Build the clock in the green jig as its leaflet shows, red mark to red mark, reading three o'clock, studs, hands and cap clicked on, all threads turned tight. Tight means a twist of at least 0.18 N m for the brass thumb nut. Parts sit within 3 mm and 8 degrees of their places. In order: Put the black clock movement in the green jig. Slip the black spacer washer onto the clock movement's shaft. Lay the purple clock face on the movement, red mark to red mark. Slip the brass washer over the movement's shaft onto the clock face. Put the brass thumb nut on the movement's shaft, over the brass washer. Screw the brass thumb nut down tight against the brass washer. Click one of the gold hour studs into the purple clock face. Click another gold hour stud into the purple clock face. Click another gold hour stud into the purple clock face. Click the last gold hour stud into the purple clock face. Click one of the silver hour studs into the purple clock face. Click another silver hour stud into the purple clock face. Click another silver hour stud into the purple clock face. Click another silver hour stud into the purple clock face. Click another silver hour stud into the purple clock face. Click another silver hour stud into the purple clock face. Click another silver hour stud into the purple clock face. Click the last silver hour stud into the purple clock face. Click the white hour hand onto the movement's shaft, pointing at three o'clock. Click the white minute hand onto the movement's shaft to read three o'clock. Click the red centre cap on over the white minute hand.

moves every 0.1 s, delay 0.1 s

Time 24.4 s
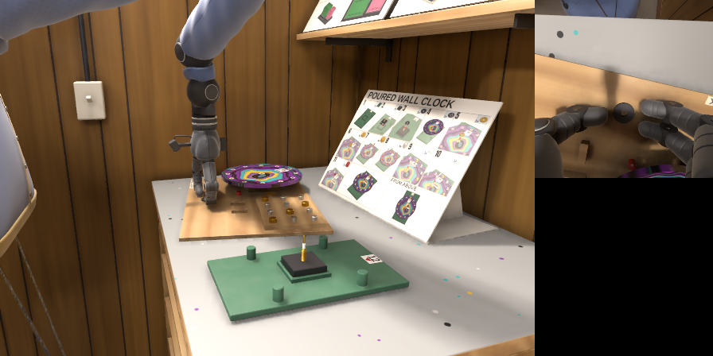C516 R466584497500600500470500595040t500468658i515530660m485531660e513451411

Rm500495500
R499500500t500503500i500495500m500495500
Ri500495500m500495500
Rt500502500m500495500
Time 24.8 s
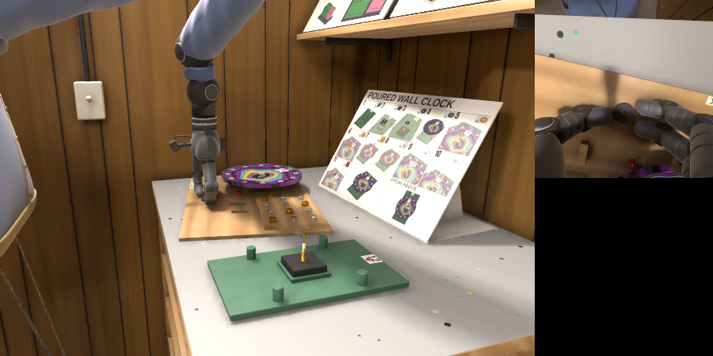C516 R466584497500600500470500595028t500473658i515524660m485524660e513451411

Rt500503500i500495500m500495500
Rt500503500i500495500m500495500
R498500501t500504500m500495500
Rt500504500i500495500m500495500
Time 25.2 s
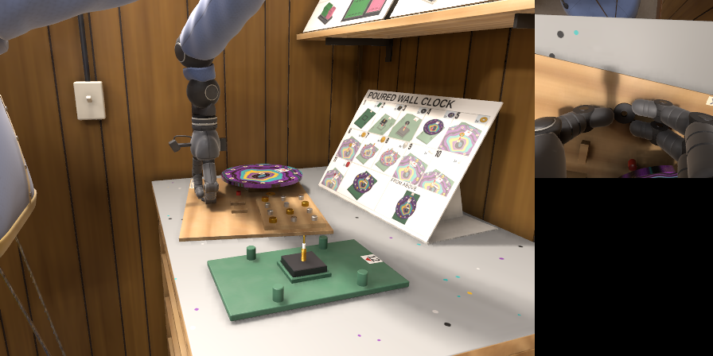C516 R466584497500600500470500595019t500476658i515519660m485518660e513451411

R499500501t500504500i500495500m500495500
Rt500500499i500499499m500499499
Rt500502498i500498498m500498498
hold
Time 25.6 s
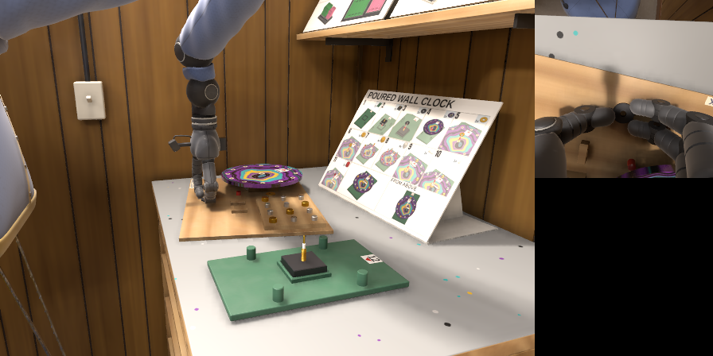C516 R466584497500600500470500595017t500477659i515517660m485516660e513451411

Ri500499499m500499499
R499499500
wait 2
R499493500
R500486499
R504480492
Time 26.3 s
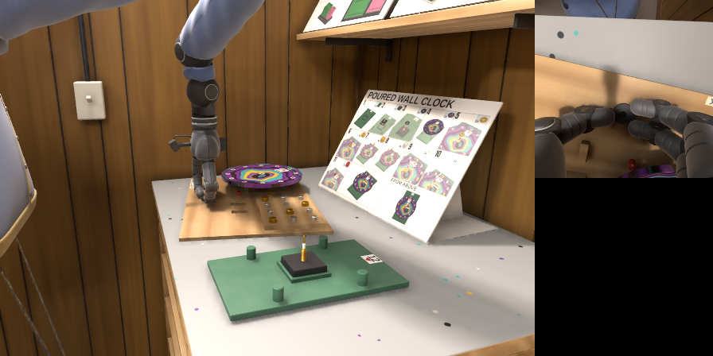C516 R466583497500600500470500595017t500477658i515517660m485517660e513451410

R509478481
R517477468e505483460
R524478458e506482449
R527480452499500500500
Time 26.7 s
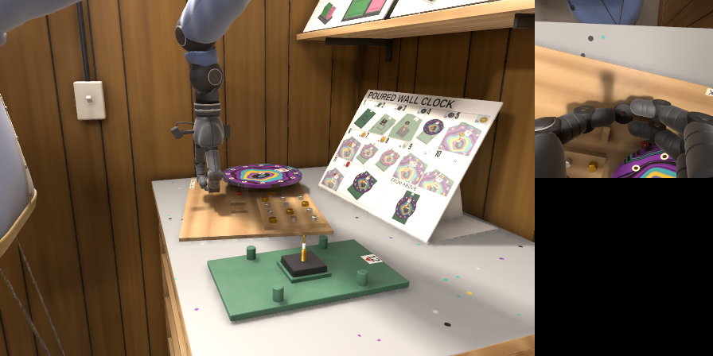C516 R471574489500600501470499595017t500477658i515517660m485517660e514444399

R528484449
R529487448e503493437
R529488448e500493437
R529489448e498497438
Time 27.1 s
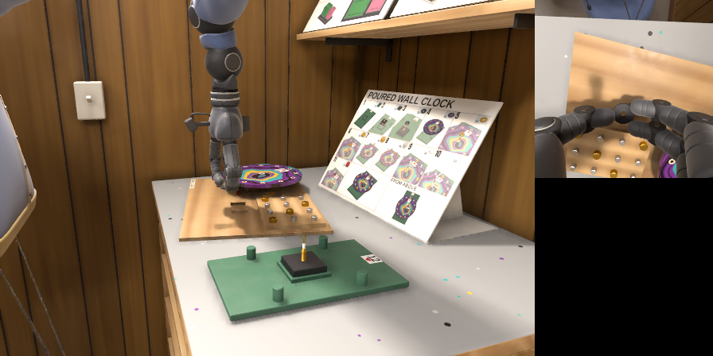C516 R484567466500600501470499595017t500477658i515517660m485517660e516439371

R529490448t500503499i500497499m500497499e495498438
R529492448e492500439
R529493448e490501441
R529493448e488504441
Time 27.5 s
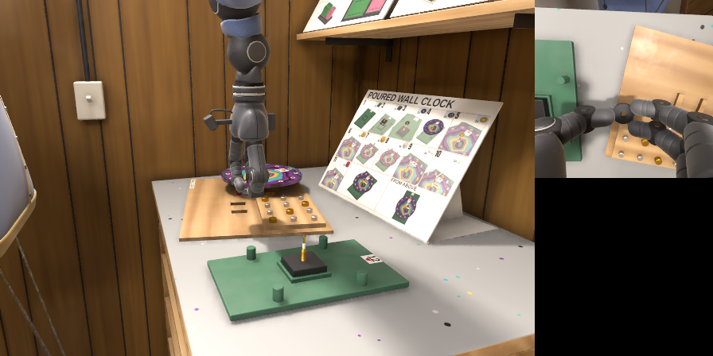C516 R497563443500600501469499595017t500477658i515517660m485517660e514438343

R529494448e487507442
R528495451e486508447
R525497455499500499500e485506455
R520499464
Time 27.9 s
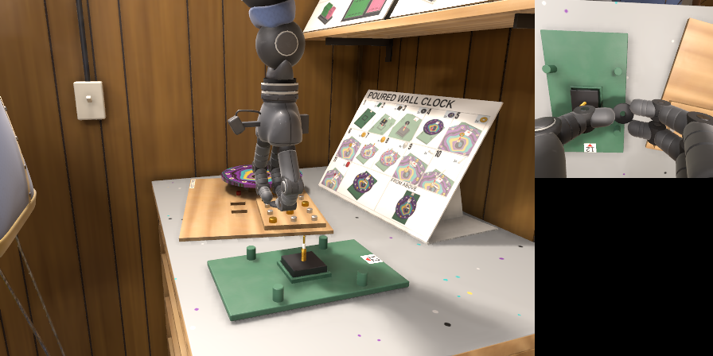C516 R510561420499600501469499595017t500477658i515517660m485516660e507440317

R515499473
R510501481
R506502488
R503503495
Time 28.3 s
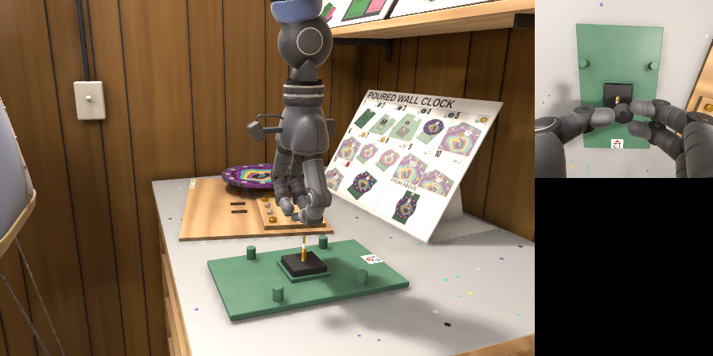C516 R517561407500600501469499595017t500477658i515517660m485516660e503443304

R500503500
hold
hold
hold
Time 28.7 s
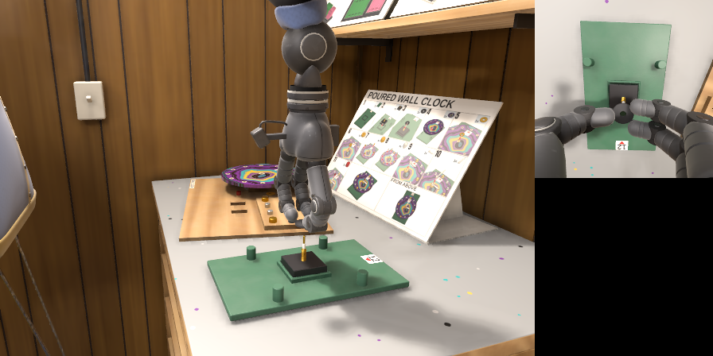C516 R518563405500600500469500595017t500477658i515517660m485516660e503444303

hold
R499505501
R499510501e503506501
R499512501e503506501
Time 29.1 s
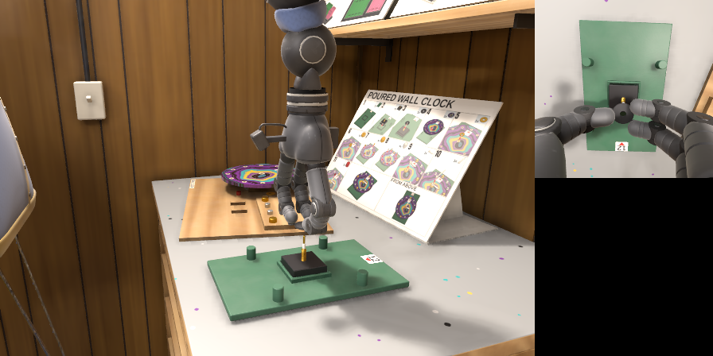C516 R518565405500600500469500595017t500477658i515517660m485516660e503444304

R499512501
R499512500
R499510500
R499508501
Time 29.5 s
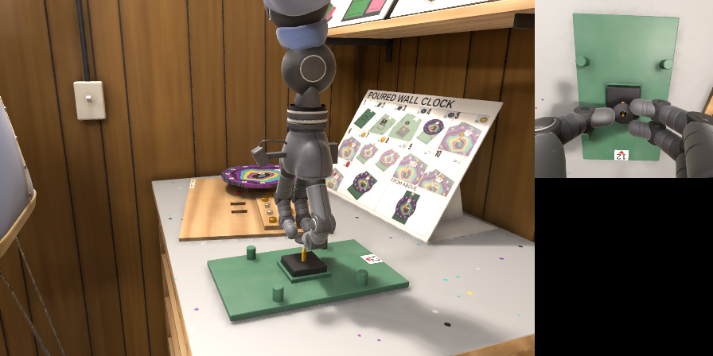C516 R519571405500600500469500595017t500477658i515517660m485516660e505447305

R499506501
hold
hold
hold
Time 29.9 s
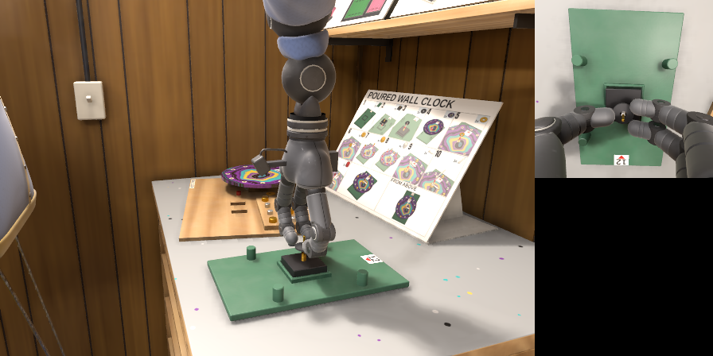C516 R519573405500600500469500595017t500477658i515517660m485516660e506449305

R499499501
R499501501
hold
R499501500
R499502500
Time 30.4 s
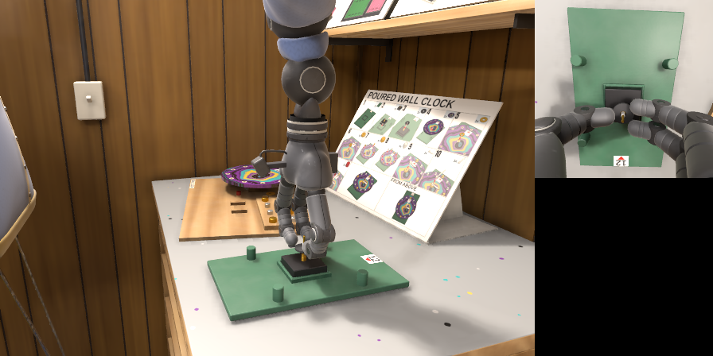C516 R519574405500600500469500595017t500477658i515517660m485516660e506449305

R498503501
R499503501
R499503501
R499503500
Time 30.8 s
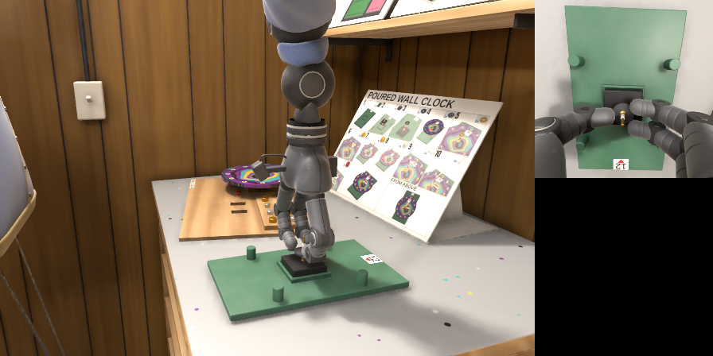C516 R519575405500600500469500595017t500477658i515517660m485516660e506450305

R499503500
R499504501
R499504501
R498503500e500501500
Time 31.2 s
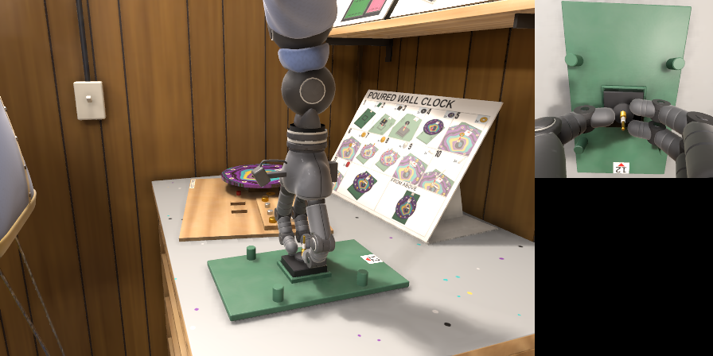C516 R519578405500600500469500595017t500477658i515517660m485516660e507452306

hold
hold
hold
hold
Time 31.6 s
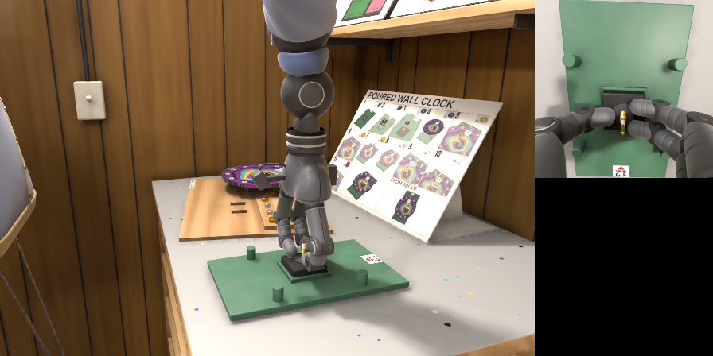C516 R518579405500600500469500595017t500477658i515517660m485516660e507451306

hold
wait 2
Rm500498500
Rt500502500i500499500m500499500
R499499501t500499500i500501500m500501500
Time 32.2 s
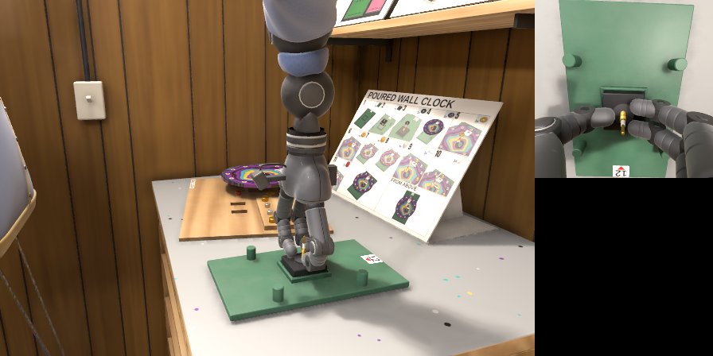C516 R518579405500600500469500595017t500477658i515517660m485516660e507451306

Rt500498500i500502500m500502500
Rt500496500i500503500m500503500
Rt500495500i500505500m500505500
Rt500490502i500511500m500512500
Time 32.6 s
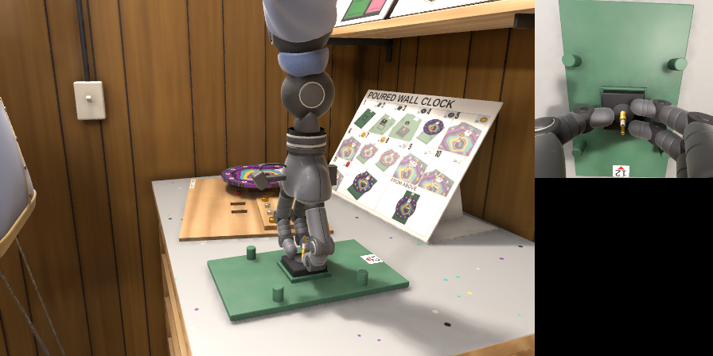C516 R518579405500600500469500595020t500475658i515518660m485518660e507451306

Rt500487501i500515500m500515500
Rt500487502i500511500m500511500
Rt500489502i500505500
hold
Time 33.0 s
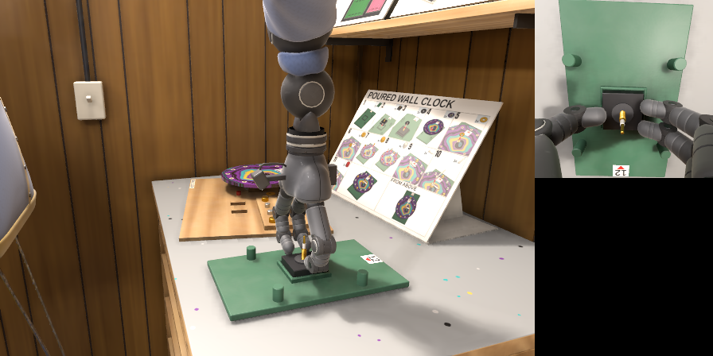C516 R518578405500600500469500595045t500464658i515532660m485531660e507451306

Rt500502501i500499500m500499500
Rt500507500i500498500m500497500
R499494501t500508499i500497499
R499487500m500497499
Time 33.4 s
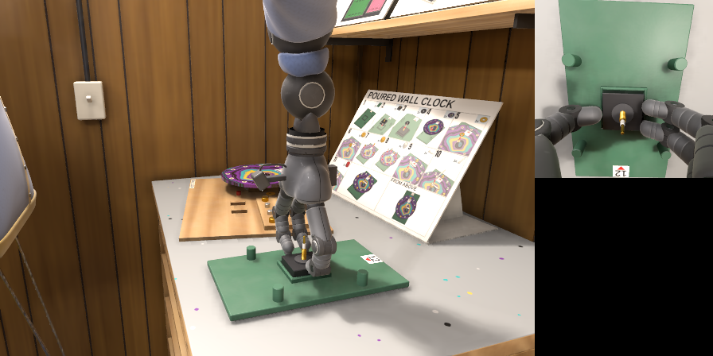C516 R518579405500600500469500595048t500461661i515532660m485532660e507451306

R499478500t500502498i500501500m500501500
R499469501i500502501
R499468501
R499473501
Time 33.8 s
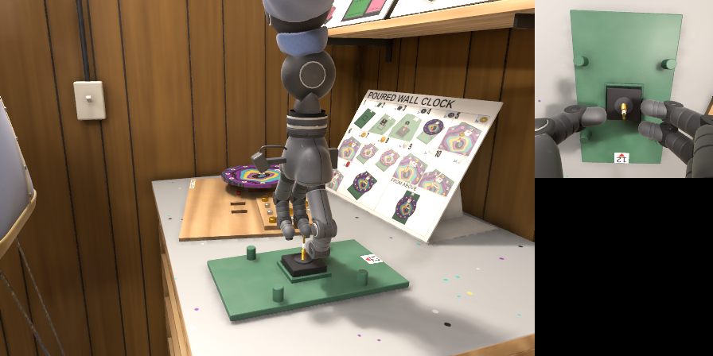C516 R519570405500600500469500595042t500466659i515531660m485531660e505447304

R498482501
hold
R499498501
hold
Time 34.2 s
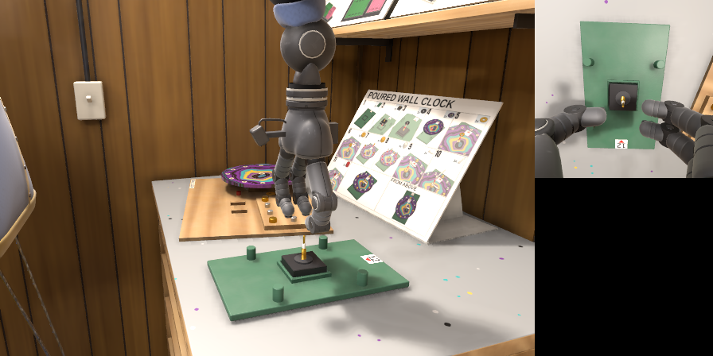C516 R518562405500600500469500595043t500466658i515532660m485532660e503444303

Rt500499502i500498501m500498501
Rt500494502
Rt500496502m500503501
Rt500496502i500496498m500504501
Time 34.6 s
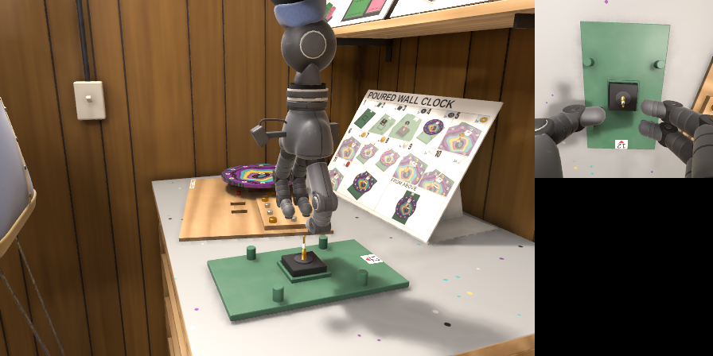C516 R518562405500600500469500595045t500463660i515531661m485531661e503444303

Rt500498502m500504501
Rt500498502i500496498m500503501
Rt500498502i500496498m500502501
Rt500498502
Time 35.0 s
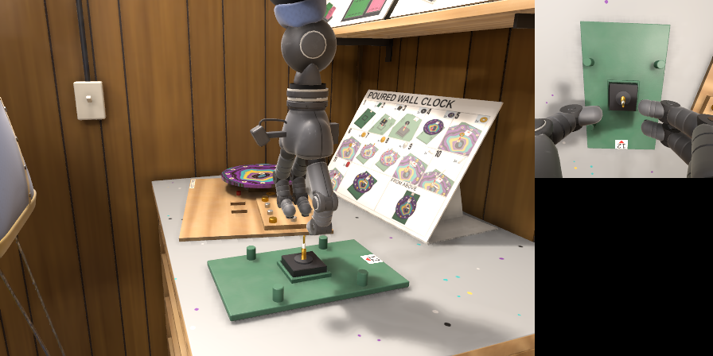C516 R518562405500600500469500595048t500460662i515527659m485535662e503444303

Rt500497502i500496498m500501501
Rt500497502i500496498m500501501
Rt500497502m500501501
Rt500497502i500496498m500501501
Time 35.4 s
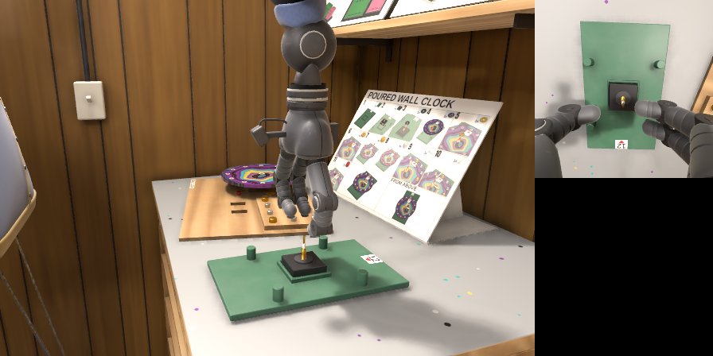C516 R518562405500600500469500595050t500456665i515522656m485536663e503444303

Rt500497502m500501501
Rt500497502i500496498m500501501
R499497500t500497502i500497498m500501501e499497499
R499493500t500497502i500497498m500501501e499493499
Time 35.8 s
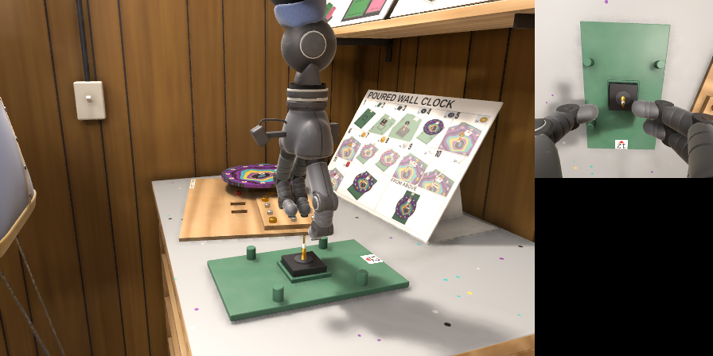C516 R518562405500600500469500595053t500453667i515518655m485538664e503444303

R499488501t500497502i500497498m500501501e500491498
R498483501t500497501i500497498m500501501e500488498
R499479501t500497501i500497498m500501501e500483498
R499475501t500497501i500497498m500501501e499480498
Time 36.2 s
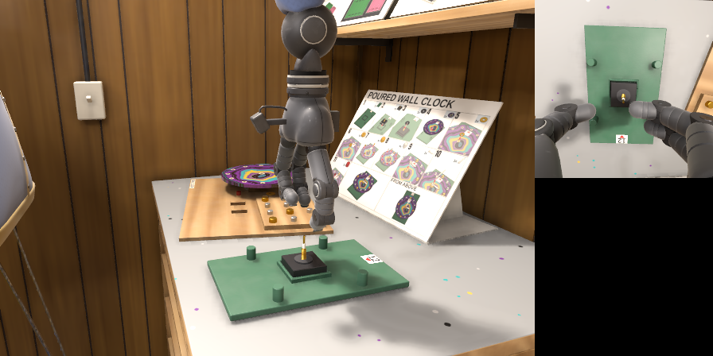C516 R518557405500600500469500595055t500449669i515515652m485539665e502439303

R499474501t500497501i500497498m500501501e499480498
R498475501t500497501i500497498m500501501e499482498
R499479501t500497501i500497498m500501501e500483498
R499480501t500497501i500497498m500502501e500483498
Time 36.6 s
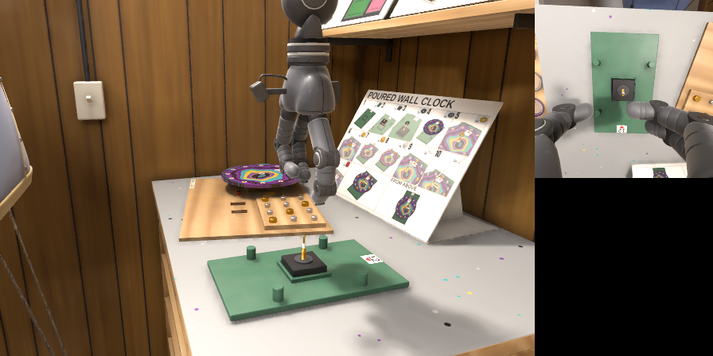C516 R518546405500600500469500595058t500446671i515511650m485541666e502429303

R499480501t500497501i500497498e500484498
R499482501t500497501i500497498e501486498
R499481500t500497501i500497498m500501501e501484498
R499478500t500497501i500497498m500501501e500481498
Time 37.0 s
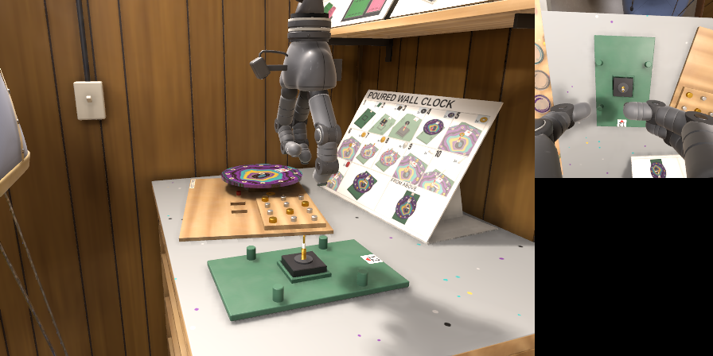C516 R519538405500600500469500595060t500442672i515508648m485542667e502421303

R498477501t500497501i500497498m500501501e500481498
R498477501t500497501i500497498m500501501e500482498
R499479501t500497501i500497498m500501501e500483498
R499481501t500497501i500497498m500502501e500484498
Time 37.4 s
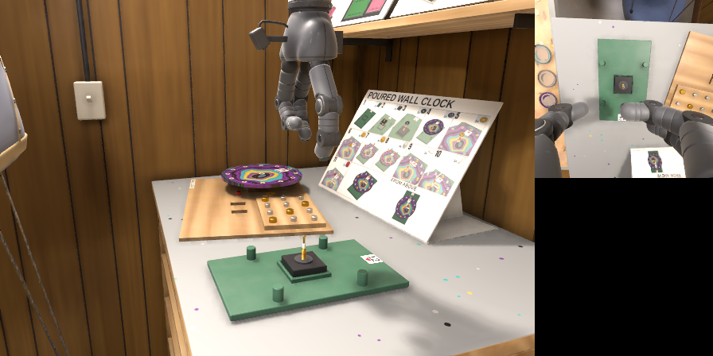C516 R519529405500600500469500595063t500438673i515505645m485544668e502412303

R498481501t500497501i500497498e500484498
R498480501t500497501i500497498m500502501e500483498
R499480501t500497501i500497498e500483498
R499480500t500497501i500497498e500484497
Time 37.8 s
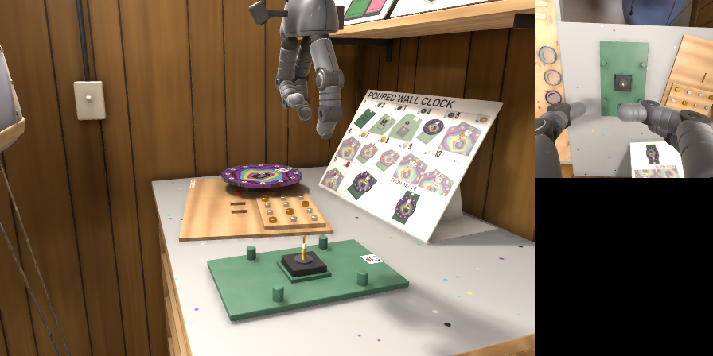C516 R519521405500600500469500595067t500434674i515501643m485546670e502403303

R498479500t500497501i500497498m500502501e500484497
R498479501t500497501i500497498e500483498
R499481501t500496500i500497497e501484499
R499484501t500496500m500502501e502485499
